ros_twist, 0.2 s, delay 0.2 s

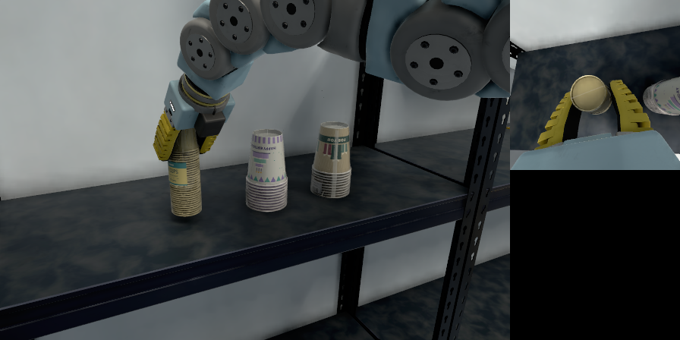R 686 125 123, 64 10 -76, 17 -99 0, 47. Camera 80 273 316, 85 -39 -35, -41 -91 0

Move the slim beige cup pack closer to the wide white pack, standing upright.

twist: {linear: {x: -0.001, y: -0.002, z: -0.024}, angular: {x: 0.00, y: 0.00, z: 0.00}}
gripper: {position: 0.082}
